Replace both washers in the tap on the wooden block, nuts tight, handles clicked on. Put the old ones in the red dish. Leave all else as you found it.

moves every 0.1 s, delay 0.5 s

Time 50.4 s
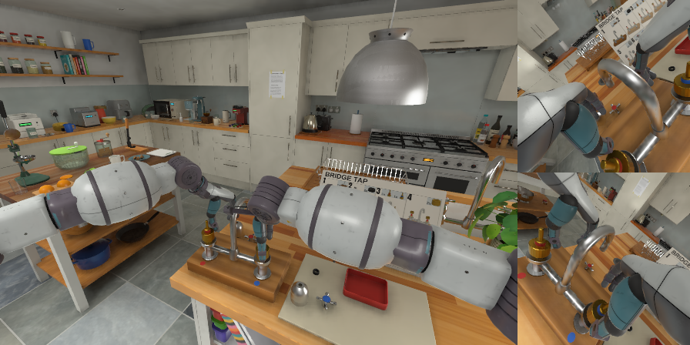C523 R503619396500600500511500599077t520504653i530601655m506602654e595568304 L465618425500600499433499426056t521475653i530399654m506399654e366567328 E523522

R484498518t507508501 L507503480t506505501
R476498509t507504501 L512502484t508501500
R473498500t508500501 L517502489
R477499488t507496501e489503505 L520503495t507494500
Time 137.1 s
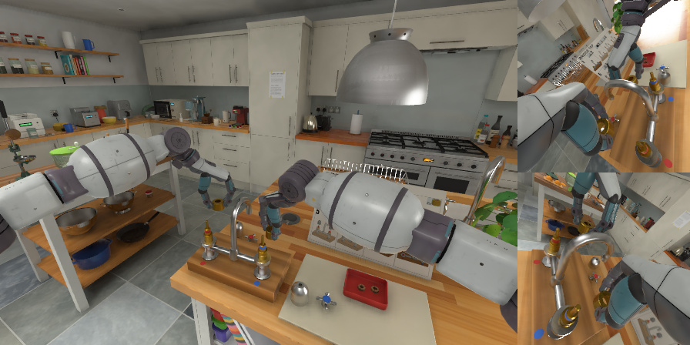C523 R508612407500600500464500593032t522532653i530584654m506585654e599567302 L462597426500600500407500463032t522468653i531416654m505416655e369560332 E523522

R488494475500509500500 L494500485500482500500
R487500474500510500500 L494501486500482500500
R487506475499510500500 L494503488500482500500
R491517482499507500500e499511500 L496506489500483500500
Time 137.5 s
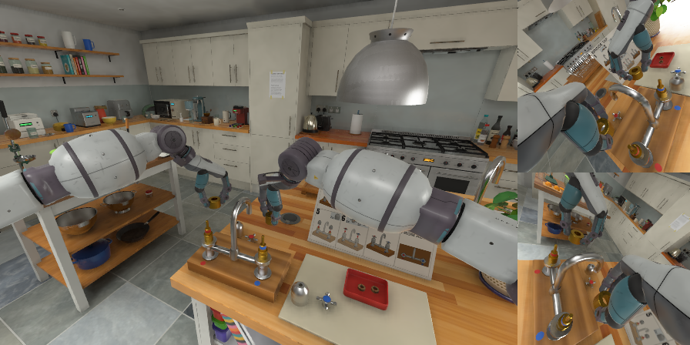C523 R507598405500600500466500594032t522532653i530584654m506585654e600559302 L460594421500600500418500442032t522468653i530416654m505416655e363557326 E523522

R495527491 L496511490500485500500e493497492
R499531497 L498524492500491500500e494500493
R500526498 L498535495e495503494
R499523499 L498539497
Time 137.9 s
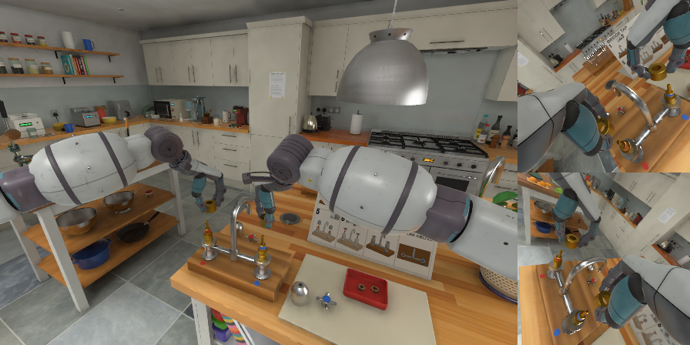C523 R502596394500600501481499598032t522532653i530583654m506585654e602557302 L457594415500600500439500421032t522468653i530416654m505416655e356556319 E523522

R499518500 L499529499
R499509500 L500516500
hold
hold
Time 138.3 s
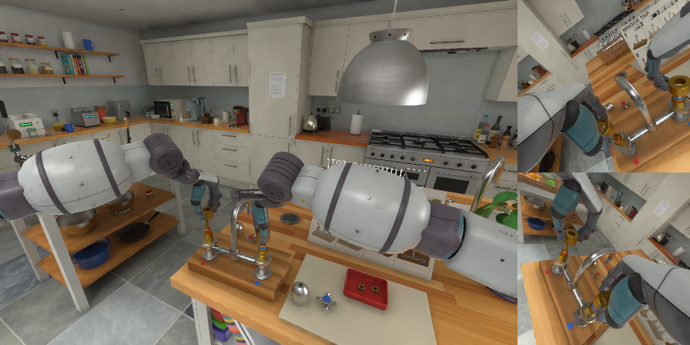C523 R500606390500600500485500599032t522532653i530583654m506585654e602564301 L456601411500600500454500411032t522468653i530416654m505416655e353556317 E523522

hold
R501500500
R502501501
R501503501 L500503500
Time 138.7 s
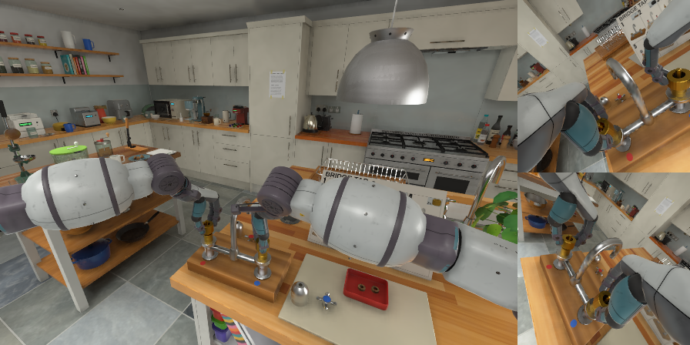C523 R500612389500600500485500599032t522532653i530583654m506585654e602566301 L456612410500600500454500411032t522468653i530416654m505416655e353558316 E523522

R501506500 L500506500
R500507500 L500508500
R500506500 L500506500
R500506500 L500506500
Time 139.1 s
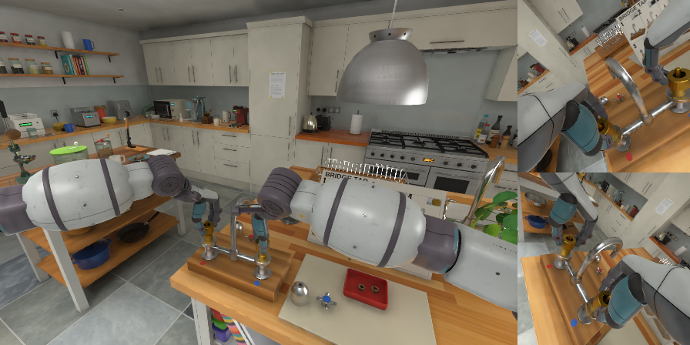C523 R500612389500600500485500599032t522532653i530583654m506585654e602566301 L456612410500600500454500411032t522468653i530416654m505416655e353558316 E523522

hold
hold
R500503501 L500503501
R499501501 L500501500
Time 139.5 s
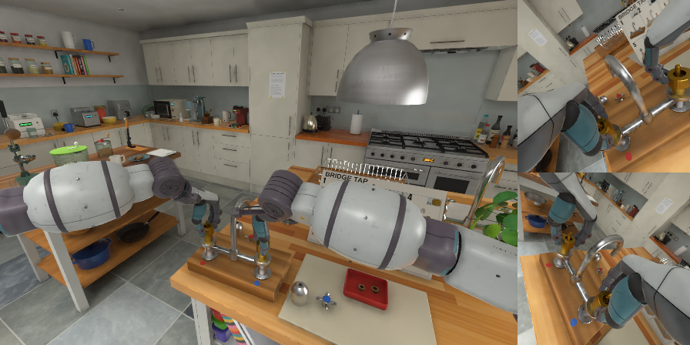C523 R500614390500600500485500599032t522532653i530583654m506585654e602567301 L456613410500600500454500411032t521468653i530416654m505416655e353558316 E523522

R498501500 L499501501
R497501500 L498498503
R499502499 L499498501
R501502500 L502499499
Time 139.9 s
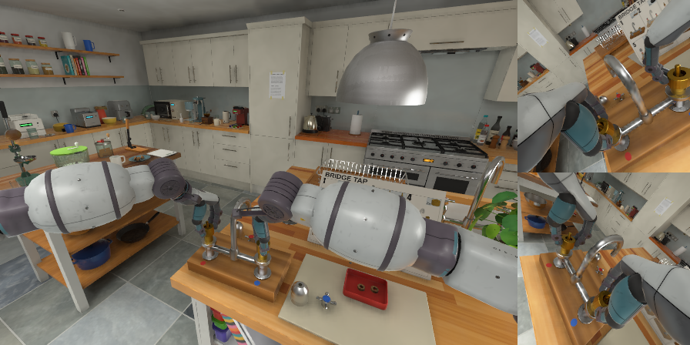C523 R500614390500600501485499599032t522532653i530583654m506584654e602567301 L456614411500600500454500411032t521468653i530416654m505416655e353558317 E523522

R504502500 L504500498
R504502501 L504501498
R502502500 L501501500m501511496
R499502500 L499500502
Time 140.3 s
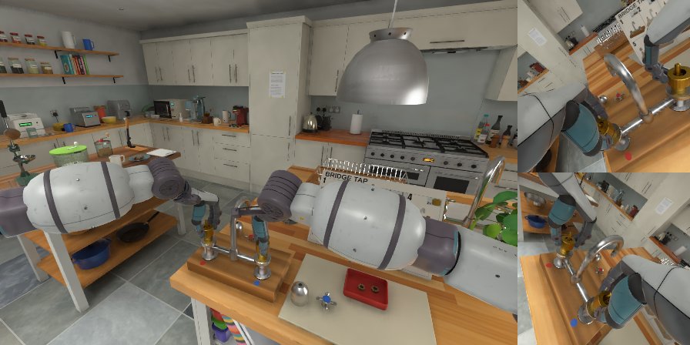C523 R500614390500600500485500599032t521532653i530583654m506584654e601567301 L455614410500600500454500411032t521468653i530416654m505416655e353558316 E523522

R498503502 L499500503
R498503503 L500500504
R499503501 L500501501
R500501498 L499501498
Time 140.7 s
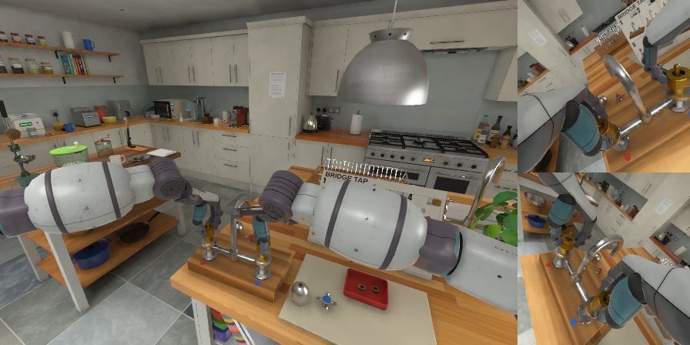C523 R501614390500600500484500599032t522532653i530583654m506584654e602567300 L456614410500600500454500411032t521468653i530416654m505416655e353558316 E523522

R501500496 L498501496
R501500495 L498500496
R500500498 L499500499
R500500502 L501500502
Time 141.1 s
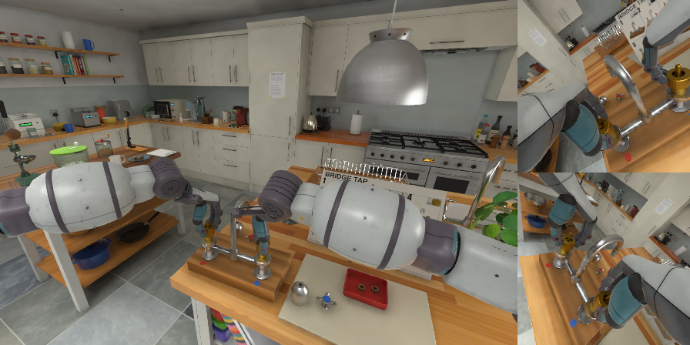C523 R500614390500600500485500599032t522532653i530583654m506584654e601567301 L456614411500600500454500411032t521468653i530416654m506416655e353558317 E523522

R500502503 L501502502
R500502502 L501502501
R500502500 L500502500
hold
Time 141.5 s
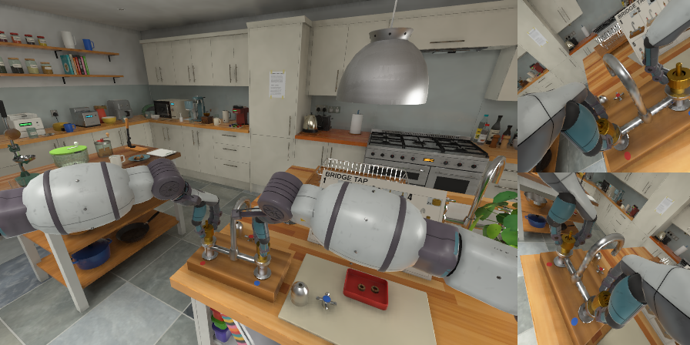C523 R500614389500600500485500599032t522532653i530583654m506585654e602567300 L455614409500600500454500411032t521469653i530416654m506416655e353558315 E523522

hold
hold
R500507500 L500507500
R500513500500501500500 L500513500500501500500
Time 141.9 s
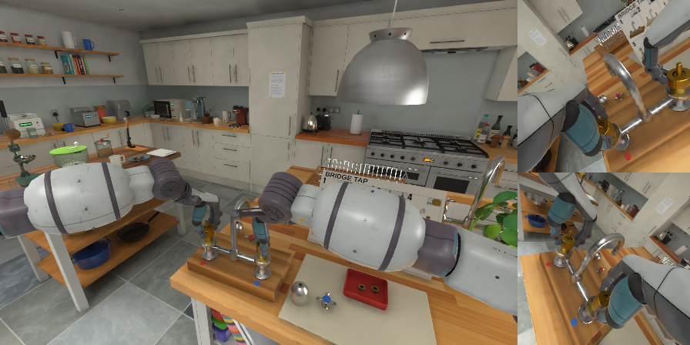C523 R500615390500600500485500599032t522532653i530583654m506585654e602567300 L456615410500600500454500411032t521469653i530416654m506416655e353558316 E523522

R500512500500507500500 L500512500500506500500
R500504501500513499500 L499504500500513500500
R501503501500516499500 L499503500500516500500
R501503501500517500500 L499503500500517500500
R501503501500518500500 L499503500499518500500
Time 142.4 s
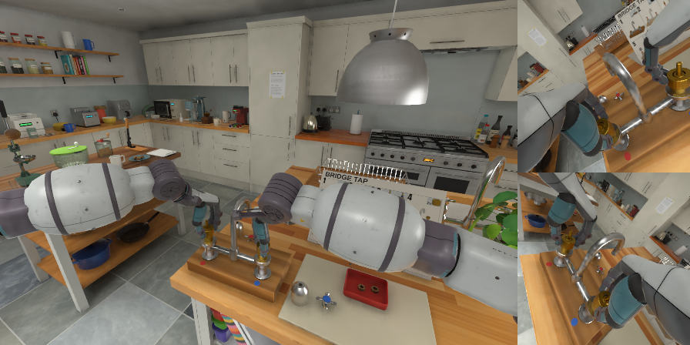C523 R500617390500600500485500599032t522532653i530583654m506585654e602569300 L456616410500600500454500411032t521469653i530416654m506416655e353559316 E523522

R501503501500518499500 L499503500499518500500
R501503501499518499500e484504507 L498503500499517500500
R501503501499518499500 L498503500500517500500t500476494
R501503501500518499500 L498503500500518500500
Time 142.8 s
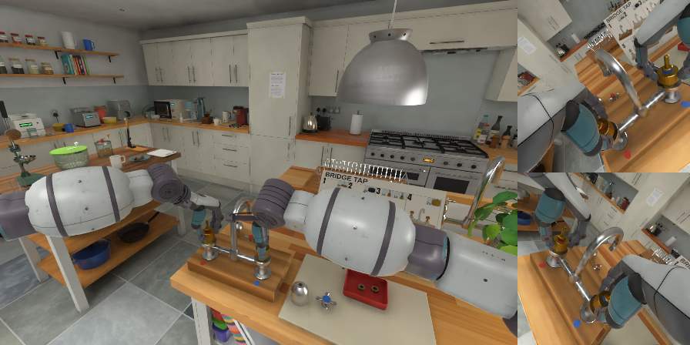C523 R500618390500600500499500600032t522532653i531583654m506584654e599569302 L456618410500600501441500419032t522469653i530416654m506417654e353559316 E523522

R502503500500518499500 L498503500499518500500e505500506
R501503501499517499500t500523494i499484495e485493507 L498503500499517501500
R501502501499515499500e487484507 L499503500499515501500
R501499500500510499500 L498500500499510500500
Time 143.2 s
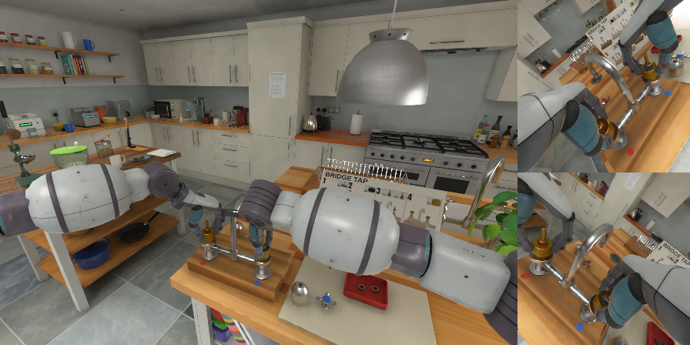C523 R500618390499600500524500597032t522532653i531583654m506585654e594570305 L456618410500600500423500436032t522469653i530416654m506416654e353560316 E523522

R502497500 L498497500
R502496500 L499497500
L499497500
hold
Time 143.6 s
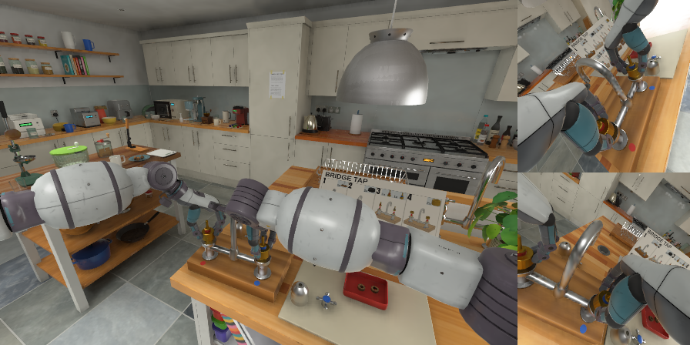C523 R500618391499600500547500588032t522532653i531583654m506584654e587570307 L456618410500600500410500457032t522468653i530416654m506416654e355560318 E523522

hold
R501499499t500512497i499492498m500495498 L499499500t499488497i500508498m501506498
R501500499t500501500i500499500m500499500 L499501500t500501500i500501500m500501500
Rt500499500i500501500m500501500 Li500499500m500499500
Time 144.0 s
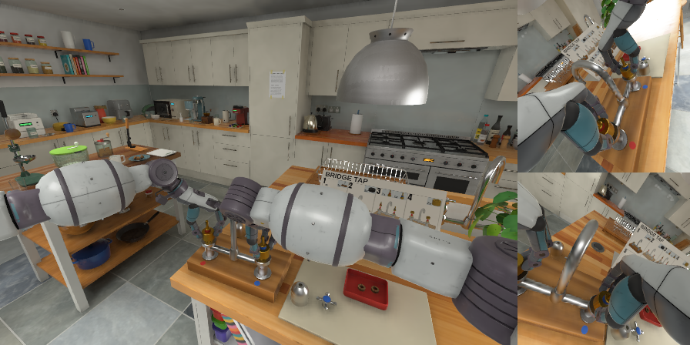C523 R500618390500600500554500584032t521531653i531583654m506584654e585566308 L455618409501600499406500465032t522468653i530416654m506416655e356560319 E523522

L499501500500499501500
R501501500500496500500t500499500i500501500m500501500 L499501500500495501500t499500500i500499500m500499500
R501501500500492500500m500501500 L500501500500492500500t500501500m500499500
R501500499500489500500t500495500i500504500m500505500 L500501501500490500500t500505500i499496500m500495500
R501499499500489500500t500491500i499510500m500508500 L500500501500489500500t500509500i499491500m500491500
R500500500500489500500t500489500i499513500m500511500 L500500501501489500500t500511500i499487500m500490500
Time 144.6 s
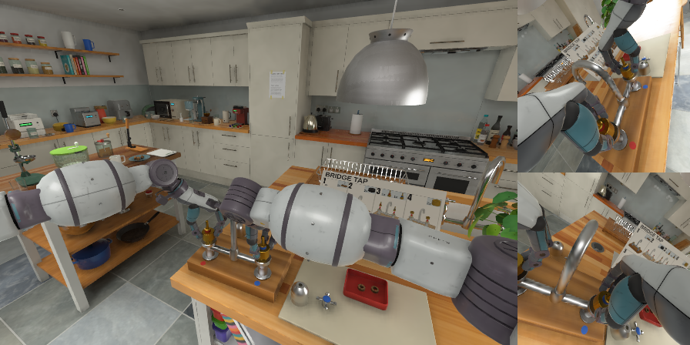C523 R500618391500600500554500584035t521529653i531584655m506585654e585566309 L455618410501600500406500465035t522470653i530415655m506415655e356561319 E523522

R500500500500489501500t500490500i499512500m500511500 L500500500501489500500t500510500i500488500m500490500
R501500500500489501500m500507500 L500500500500489500500t500507500i500494500
R501500500500489500500i500503500 L501499501500489500500
R501500500500489500500 L501500501500489500500
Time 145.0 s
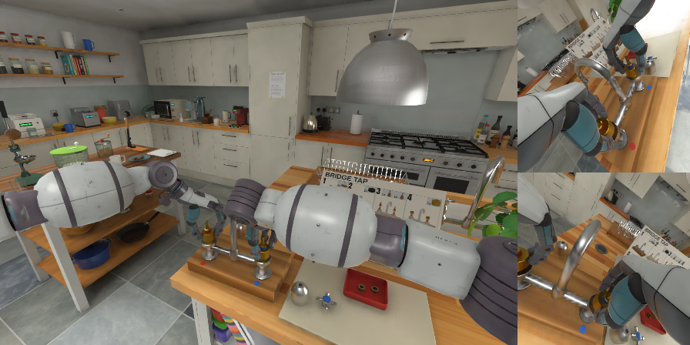C523 R500619391500600500546500589039t521528653i531586655m506587654e588566308 L455618410500600499410500456039t522472653i530412655m506412655e355560318 E523522

R500500500500489500500 L500501500500489500500
R500500500500489501500 L499500501500489500500
R500500500500490501500 L501500502501490500500
R501501500500494501500 L507501509
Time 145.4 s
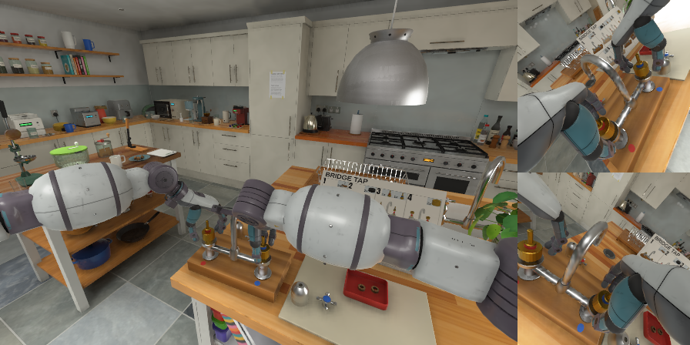C523 R500618390500600500531500595065t521516653i530600655m506600654e593565306 L455618410500600500418500442064t522484653i530399655m505400655e354559317 E523522

L512502517500498500500
L507501521
L500501519
L498500519t499492500
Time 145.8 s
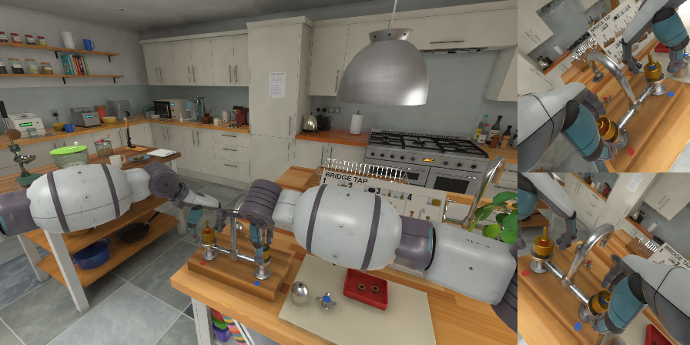C523 R500618390500600500514500599066t521515653i530601655m506601654e597565304 L455618411500600499430500428066t522485653i529399655m506399655e353559316 E523522

L504501519t499490500
L512500518t501489500e514500514
R502500502 L518500515t503489500
R504501511 L523500506t505490500
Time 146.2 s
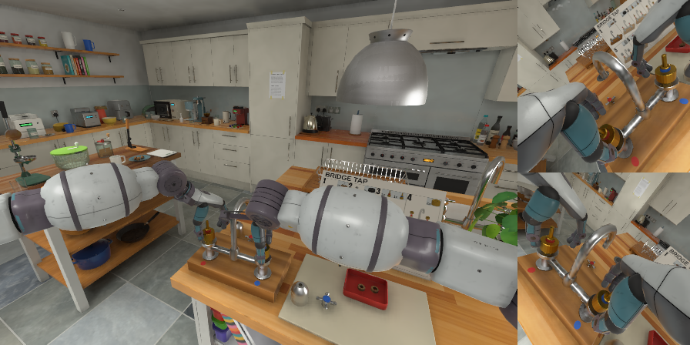C523 R501619390500600500511500599066t521515653i530601655m506601654e598565303 L458618417500600499433499426074t522493653i529399655m506399655e357561321 E523522

R504502520 L525501496t506493500
R497501519 L520501485t506498501
R489499513 L511501478t506503501
R488499514t502509500 L499501476t505506501
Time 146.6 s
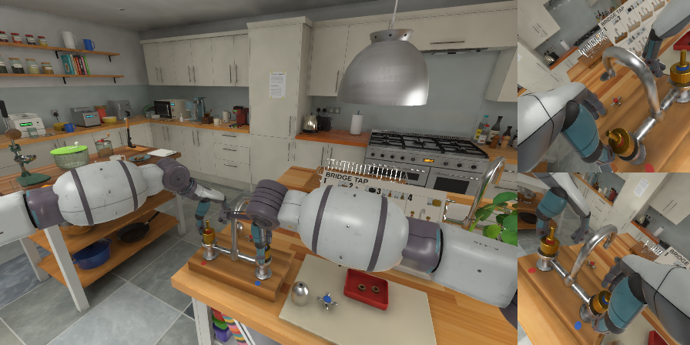C523 R501619390500600500511500599066t521515653i530601655m506601654e598565303 L459619424500600499433500426070t517489653i529399655m506399655e362562324 E523522

R491500518t503513500 L490502479t503509501
R498500523t501516500 L483502486t500511501
R505500524t498519500 L480502493t495513500
R516500521t494517500 L479502500t492512500
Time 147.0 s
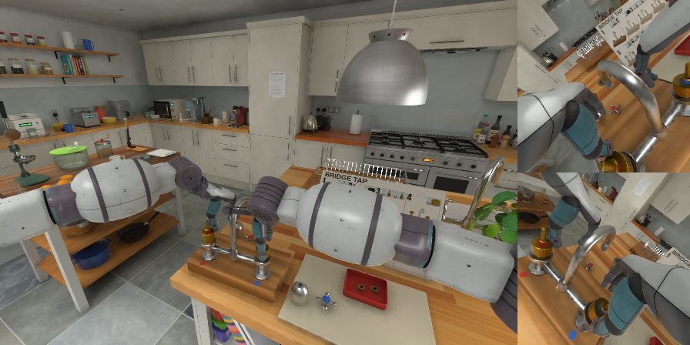C523 R501619396500600500510500599074t520507653i530601655m506601654e595565305 L467618424500600499432500426057t520476653i529399655m506399655e365563328 E523522

R523501513t492510499 L480502506t489509499
R526501501t491503499e518504492 L484501512t488502499
R523501490t493498500 L490500516t489496499
R515501483t496494500 L498500518t492493499
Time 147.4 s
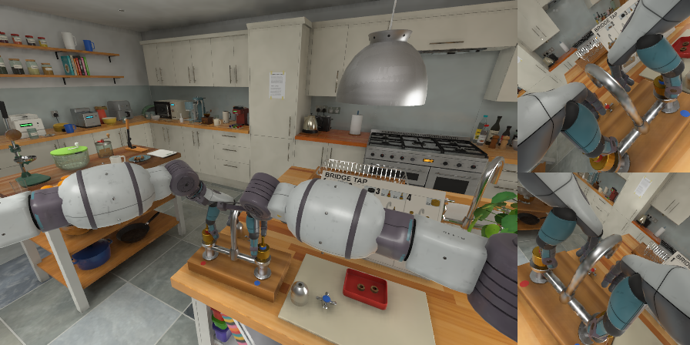C523 R497619402499600500511500599074t527507653i530601655m506601654e589564308 L466618416500600500433500426059t530478654i529399655m506399655e360562324 E523522

R505501479t498491501 L504499518t495491500
R496501479t500489501 L511500517t499491500e514501514
R490500482t502489501 L516500514t503491501
R485500487t505490501 L521500506t505493501
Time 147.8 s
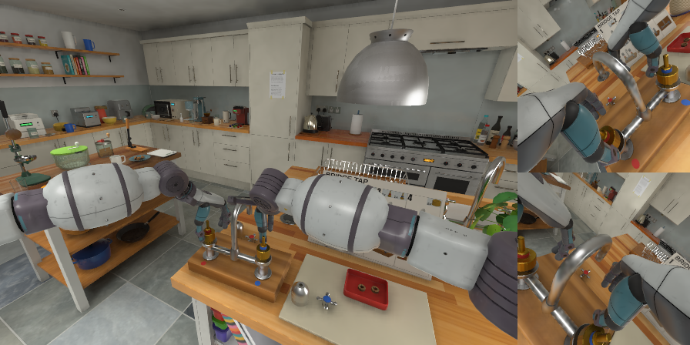C523 R504619407500600500511500599055t522526652i530601655m506601654e591564307 L459619416500600500433500426075t524495653i529399655m506399655e357561320 E523522

R481500493t508493501 L522500497t507495501
R479500500t510497501 L518500486t508498501
R480499506t510502500 L511500478t508501501
R485499513t509507500 L500501476t508506501
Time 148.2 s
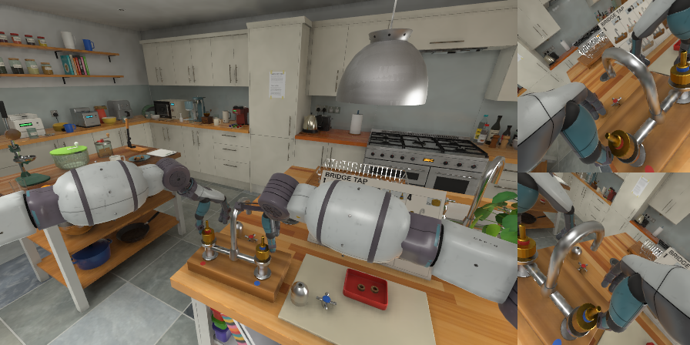C523 R507619399500600501510499599061t514520653i530601655m506601654e598565303 L460619424500600499433500426068t514487652i529399655m506399655e363562326 E523522

R490499517t506511500 L490502479t505510500
R498499522t503514500 L482503485t501513500
R502499523t498515500 L480503491t496515500
R505500517t495514500 L485502496t493513500
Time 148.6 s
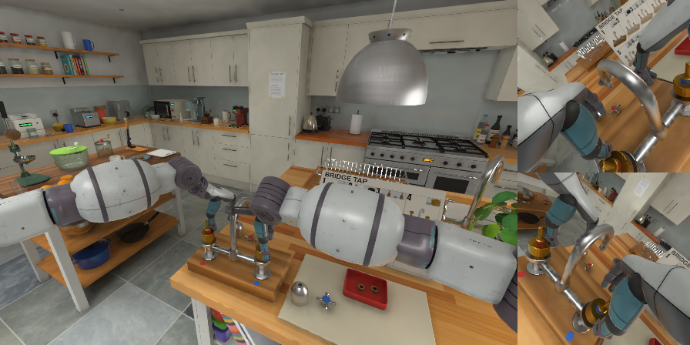C523 R500619397500600500510500600077t518505653i530601655m506601654e593565305 L468618423500600500432500426056t518476653i529399655m506399655e364563328 E523522

Rt493508500 Lt490509500
Rt492505500 Lt489503499
Rt493500500 Lt490499499
Rt493498500 Lt491496500
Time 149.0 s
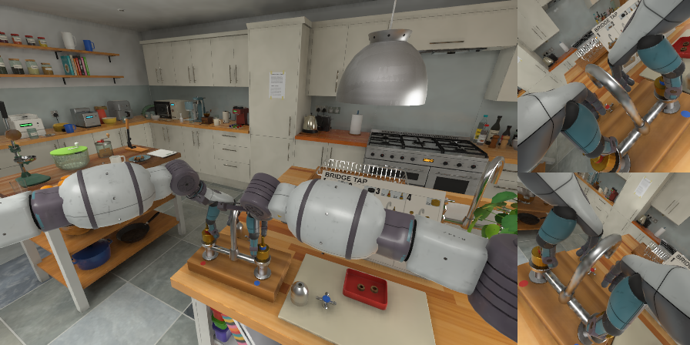C523 R497619402500600500511500599074t529507653i530601655m506601654e589565308 L466618416500600500433500426059t530478653i529399655m506399655e360562324 E523522

Rt492495500 Lt492493500
Rt492494500 Lt493491500
R508500503t492493500 L495500503t494489500
R518500506t492491499 L488500506t494488500
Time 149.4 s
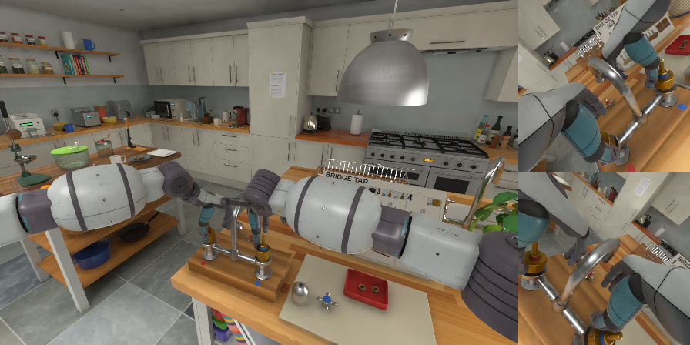C523 R498619406500600500511500599060t526521653i530601655m506601654e588564308 L463619414500600500433500426074t526493653i529399655m506399655e358561321 E523522

R525500502t491490499 L486500511t495486500
R525501493t491488499 L490500515t496485499
R519502483t493486500e522505490 L498500517t499487499
R509502477t497486500 L504499518t502488500e510500511
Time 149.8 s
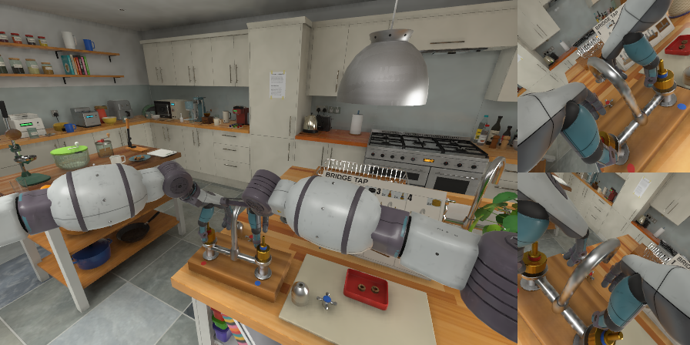C523 R498619406500600500511500599059t524522653i530601655m506601654e588564308 L463619414500600500433500426075t521494653i529399655m506399655e358561321 E523522

R498501478t501489500 L510499517t505490500
R492499482t503493500 L514498516t507493500
R487500487t505498500 L519500509t508496500
R484501491t505501501 L523501500t508500501
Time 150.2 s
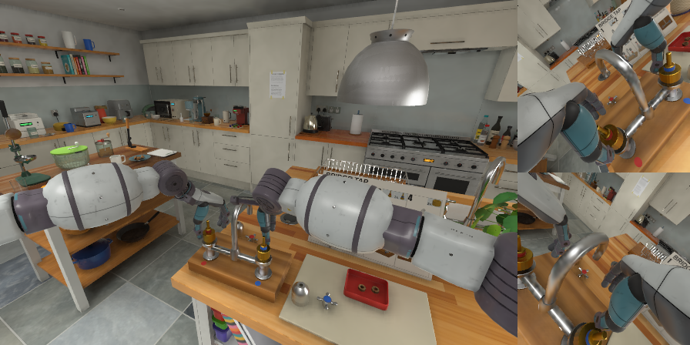C523 R506619407500600500511500599059t518522652i530601655m506601654e593564306 L458619417500600499433500426069t515488653i529399655m506399655e358561320 E523522

R483500498t505504501 L521501489t506503501
R483499504t505506501 L515501480t506505501
R486499511t506508501 L503500477t504507501
R489499516t506512500 L492501478t502509501
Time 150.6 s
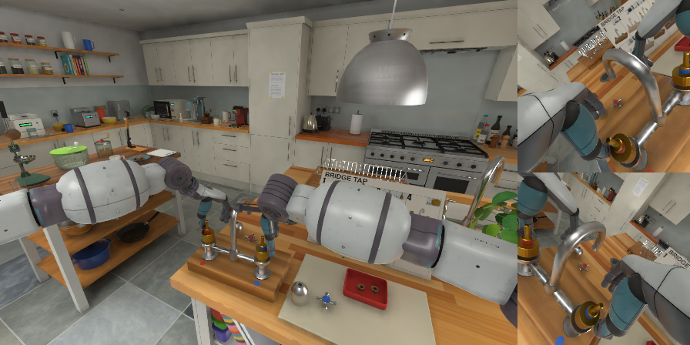C523 R506619399500600501511499599074t515507652i530601655m506601654e598565303 L460618425500600499433500426059t516478652i529399655m506399655e362562325 E523522

R496500521t503514500 L484501484t500510500
R502500524t500517500 L480502490t495512500
R512500522t496515500 L479502498t492511500
R521500516t494510499 L480502504t489509500
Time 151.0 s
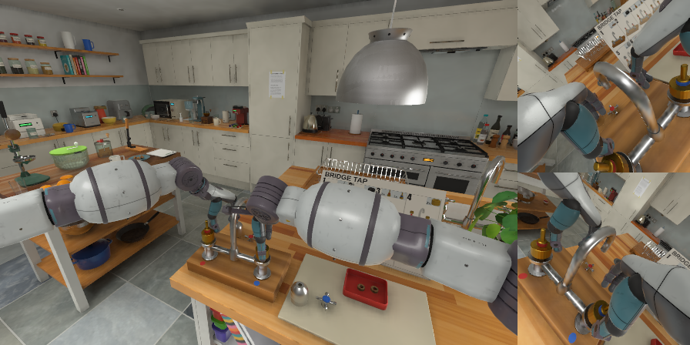C523 R500619397500600500510500599077t518504653i530601655m506601654e594565305 L468618422500600500433500426057t523476653i529399655m506399655e364563327 E523522

R526501506t492506499 L483501511t488503499
R526501495t492501500 L489500515t489497499
R519501485t493496500 L496499518t492494499e506498507
R509501479t495492501 L502499518t496492500
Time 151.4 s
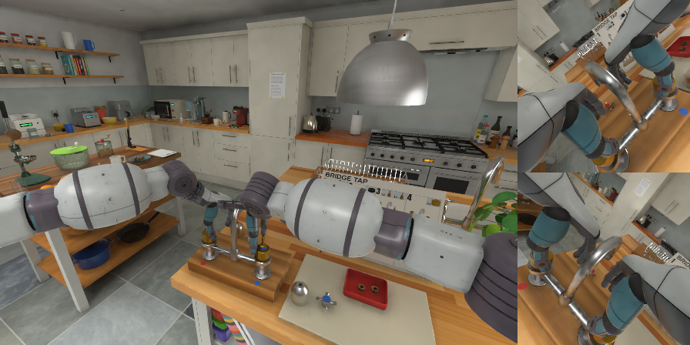C523 R497619404500600500511500599068t528513653i530601655m506601654e588564308 L465618415500600500433500426063t531482653i529399655m506399655e359561323 E523522

R499501478t497490501 L508499517t500492500
R492500481t501488501 L513500515t503492501
R486500486t503489501e497503501 L519500509t505493501
R482500491t507491500e491503504 L523500500t507495501
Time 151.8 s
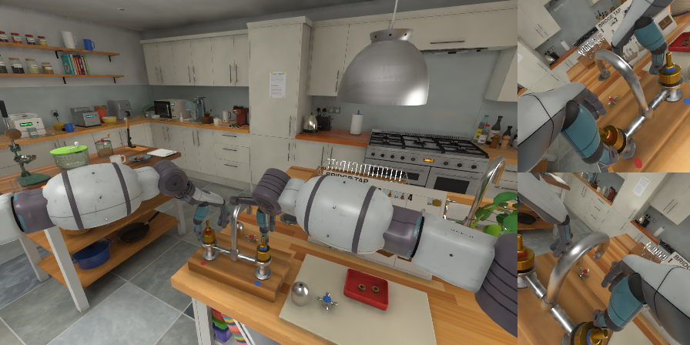C523 R505619406500600500511500599055t523526652i530601655m506601654e593564306 L458619417500600500433500426075t520494653i529399655m506399655e358561320 E523522

R480500498t509495500e486502507 L520501489
R481500504t511500501e483500508 L514501480t508500500
R485500511t510505501e482500508 L503502476t507504500
R489499516t508510501 L492502477t507508501
